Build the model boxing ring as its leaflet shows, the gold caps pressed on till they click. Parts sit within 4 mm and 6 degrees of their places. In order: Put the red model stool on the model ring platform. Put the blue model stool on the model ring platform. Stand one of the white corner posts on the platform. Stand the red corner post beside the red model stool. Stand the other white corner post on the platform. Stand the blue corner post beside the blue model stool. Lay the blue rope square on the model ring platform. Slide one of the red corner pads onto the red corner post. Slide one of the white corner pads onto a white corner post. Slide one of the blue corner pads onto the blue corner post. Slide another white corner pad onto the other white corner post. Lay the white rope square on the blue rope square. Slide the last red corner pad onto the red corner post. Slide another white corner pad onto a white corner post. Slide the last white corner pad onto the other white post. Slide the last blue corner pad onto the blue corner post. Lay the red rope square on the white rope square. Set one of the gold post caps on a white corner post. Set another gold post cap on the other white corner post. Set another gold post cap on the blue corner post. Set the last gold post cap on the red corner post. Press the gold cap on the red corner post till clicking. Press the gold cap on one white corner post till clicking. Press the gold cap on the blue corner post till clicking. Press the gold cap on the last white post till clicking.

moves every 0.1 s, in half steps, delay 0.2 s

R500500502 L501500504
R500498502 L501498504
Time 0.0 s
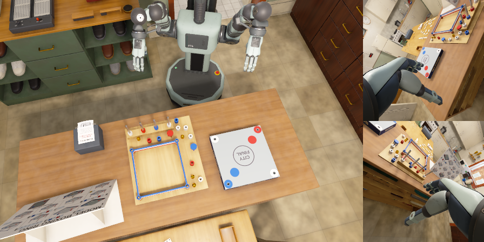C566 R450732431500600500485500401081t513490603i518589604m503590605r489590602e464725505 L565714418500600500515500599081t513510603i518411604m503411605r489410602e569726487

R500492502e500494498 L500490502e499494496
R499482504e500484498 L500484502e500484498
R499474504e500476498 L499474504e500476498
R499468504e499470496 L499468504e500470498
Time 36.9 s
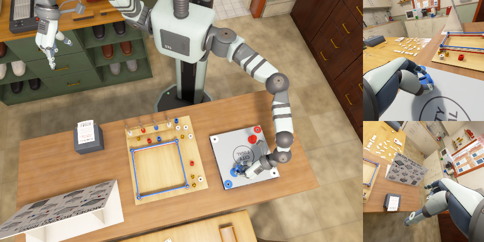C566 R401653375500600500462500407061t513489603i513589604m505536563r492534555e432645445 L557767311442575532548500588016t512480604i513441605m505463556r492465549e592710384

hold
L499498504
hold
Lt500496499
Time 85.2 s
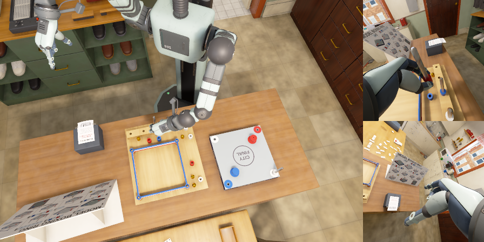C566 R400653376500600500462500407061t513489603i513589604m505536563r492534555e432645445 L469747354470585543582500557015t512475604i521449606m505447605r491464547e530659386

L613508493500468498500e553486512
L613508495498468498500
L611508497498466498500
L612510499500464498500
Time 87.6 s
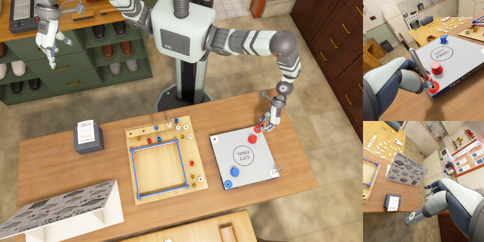C566 R401653376500600500462500407061t513489603i513589604m505536563r492534555e432645445 L589763361454588490480501598015t512475604i520449605m506447605r491464547e583666397

L498498502
L496504501500500502500
L494510499503500504500
L496512501
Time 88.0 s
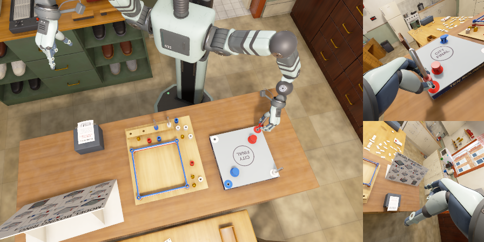C566 R400653376500600500462500407061t513489603i513589604m505536563r492534555e432645445 L589763361455589490480501598015t512475604i520449605m506447605r491464547e583665396

L498512502
L498512502
L498512502
L499508504
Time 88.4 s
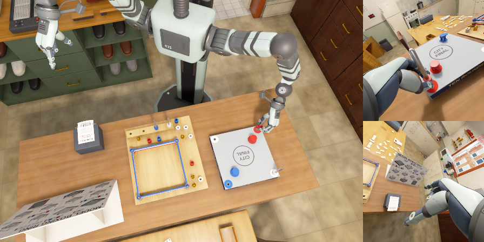C566 R401653376500600500462500407061t513489603i513589604m505536563r492534555e432645445 L588767360454588491480499598015t512475604i520449605m506447605r491464547e585668396

hold
hold
hold
Lt503488496
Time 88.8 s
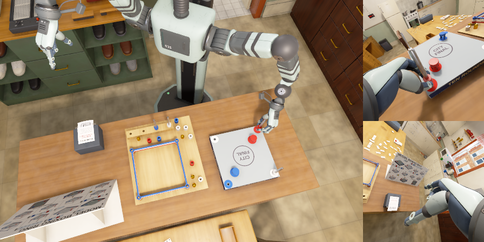C566 R401653376500600500462500407061t513489603i513589604m505536563r492534555e432645445 L588768360454588491480499598015t512475604i520449605m506447605r491464547e585669395

hold
L496496503
hold
hold
hold
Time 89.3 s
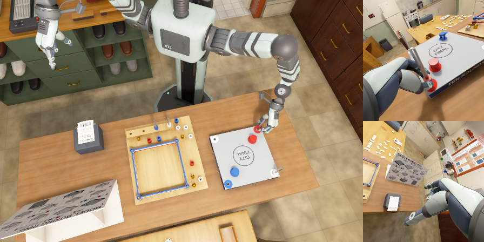C566 R401653376500600500462500407061t513489603i513589604m505536563r492534555e432645445 L588768360454588491480499598015t513475604i520449605m506447605r491464547e585668395

L499514504
L499528504
L498528502
L498518502t502487496
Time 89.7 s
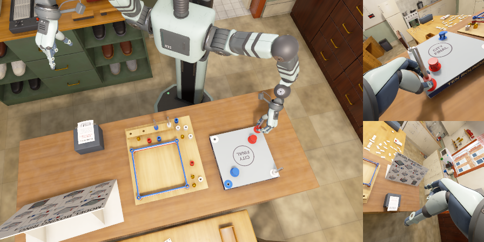C566 R400653376500600500462500407061t513489603i513589604m505536563r492534555e432645445 L588770360454588491480499598015t513475604i520449605m506447605r491464547e586669395

Lt502485495i498509497m499505498
Lt502488497i498508498m499504499
Lt502487496i498508497
Lt503488497
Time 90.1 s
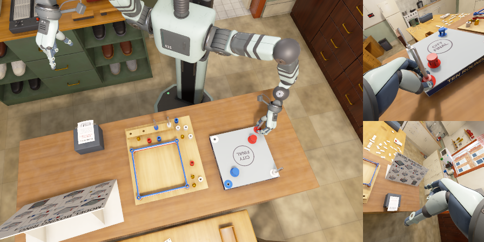C566 R401653376500600500462500407061t513489603i513589604m505536563r492534555e432645445 L588773360454588491480499598015t512475604i520449605m505447605r491464547e588673395

Lt502490497i499507498m500503499
Lt501497500i500502500m500501500
L499498504t500501500i500499500m500499500
hold
L498498502i500499500m500499500
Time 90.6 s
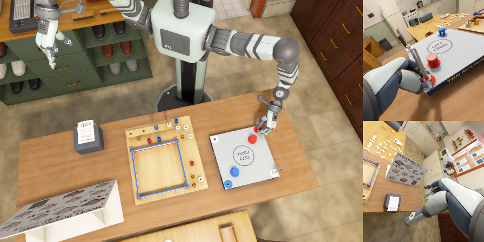C566 R401653376500600500462500407061t513489603i513589604m505536563r492534555e432645445 L588773360454588491480499598015t512475604i520448606m505447605r491464547e588673395

Lt500501500i500499500m500499500
L498496502t500503500i500497500m500497500
Lt501507500i500492500m500492500r500501502
L498494502t501508500i500491500m500492500r500501504
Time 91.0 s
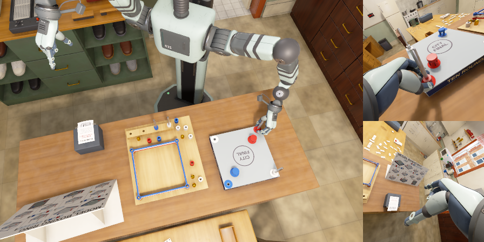C566 R401653376500600500462500407061t513489603i513589604m505536563r492534555e432645445 L588773360454588491480499598019t512477604i520447606m505446605r491464547e588672395

L500486502t500505500r500500505
L500472502t500502500r501501505
L498448502r501501504
L498424502r501501504
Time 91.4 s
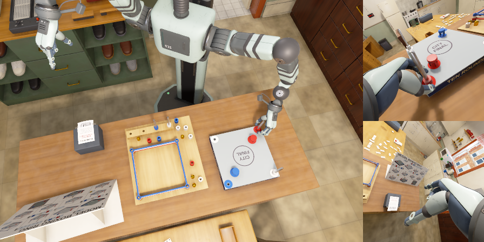C566 R401653376500600500462500407061t513489603i513589604m505536563r492534555e432645445 L588772360454588491480499598034t513484604i520438606m505438605r491465550e587672395

L498404502
L496398503
L488406500500502500500
L477424496500504500500
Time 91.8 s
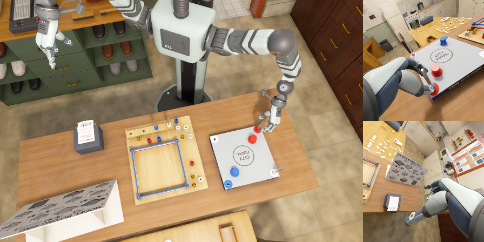C566 R401653376500600500462500407061t513489603i513589604m505536563r492534555e432645445 L588758360454588491480499598035t513484604i520437606m505437605r492466555e579661397

L460444491500506502500
L442462486500510502500
L421480482498516502500
L405494481498522502500
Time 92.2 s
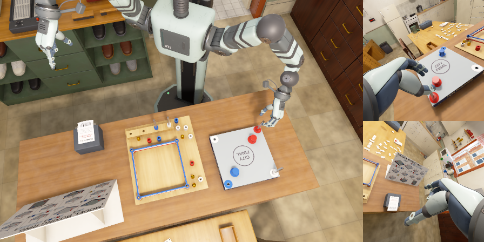C566 R401653376500600500462500407061t513489603i513589604m505536563r492534555e432645445 L583742359454588493483499598035t513484604i520437606m505437605r492466555e567651401

L395502483500526502500
L391502486500530502500
L390502488498532502500e445504480
L391502492498534502500e445506480
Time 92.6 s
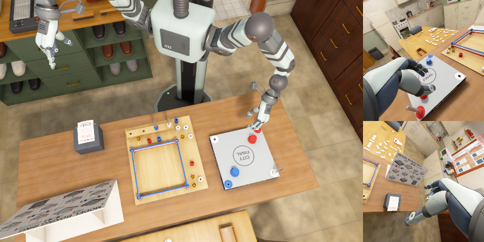C566 R401653376500600500462500407061t513489603i513589604m505536563r492534555e432645445 L562740355452588501500499600035t513484604i520437606m505437605r492466555e554649398

L389502497500536502500e446506482
L388502501500536502500e446506486
L389502505499536504500e447508488
L390502511499536504500e450510493
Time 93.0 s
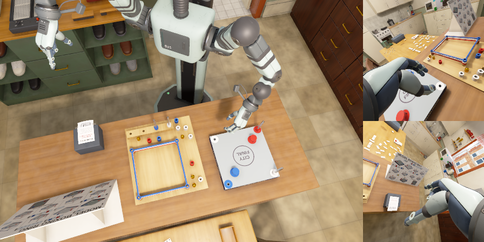C566 R401653376500600500462500407061t513489603i513589604m505536563r492534555e432645445 L542740353452587512522499598035t513484604i520437606m505437605r492466555e545650396

L391502515500536502500e464502503
L389502517500536502500e466500504
L390502521500534502500e456506502
L393504526500532502500e443512501
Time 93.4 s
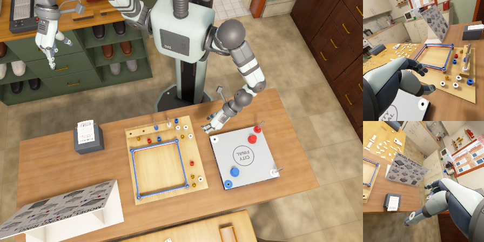C566 R400653376500600500462500407061t513489603i513589604m505536563r492534555e432645445 L516741355456586526549499587035t513484604i520437606m505437605r492466555e533650395

L394502530500530502500e440512505
L396502532500526502500e440512507
L408508532500520502500e446514506
L424516531500514502500e464512503
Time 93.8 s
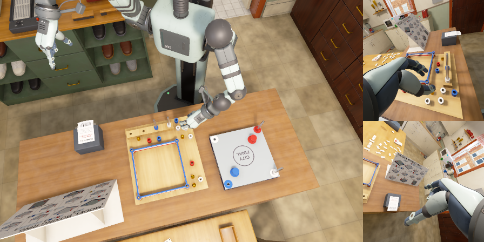C566 R400653376500600500462500407061t513489603i513589604m505536563r492534555e432645445 L496742360462586535566500575035t513484604i520437606m505437605r492466555e524652396

L450516524500508502500e486508499
L470510516500504502500e497504496
L487504509e501502496
hold
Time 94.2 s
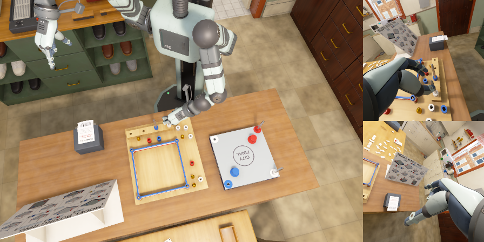C566 R400653376500600500462500407061t513489603i513589604m505536563r492534555e432645445 L479745366465585540575500567035t513484604i520437606m505437605r492466555e516654397

hold
hold
hold
hold
L504500499
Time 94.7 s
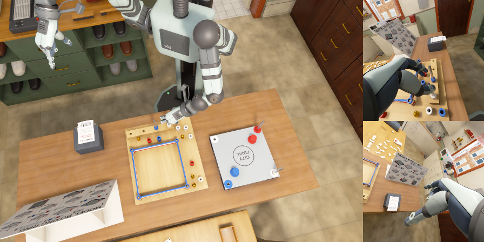C566 R400653376500600500462500407061t513489603i513589604m505536563r492534555e432645445 L478746366465585540575500566035t513484604i520437606m505437605r492466555e516654397

hold
hold
hold
L505504503
L507512503
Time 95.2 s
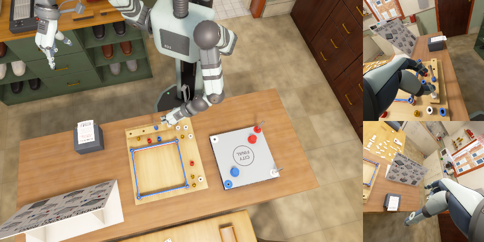C566 R400653376500600500462500407061t513489603i513589604m505536563r492534555e432645445 L478746366465585540575500566035t513484604i520437606m505437605r492466555e517654397

L504516501
L502522500
L500536502
L501554504
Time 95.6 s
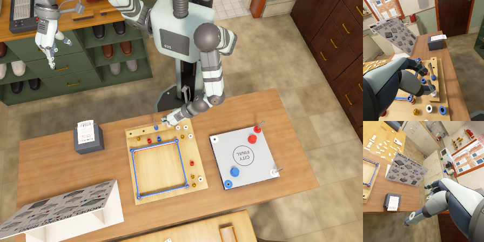C566 R400653376500600500462500407061t513489603i513589604m505536563r492534555e432645445 L479749366465585540575500566035t513484604i520437606m505437605r492466555e517655395

L502568502
L502574502
L500572502
L500562502
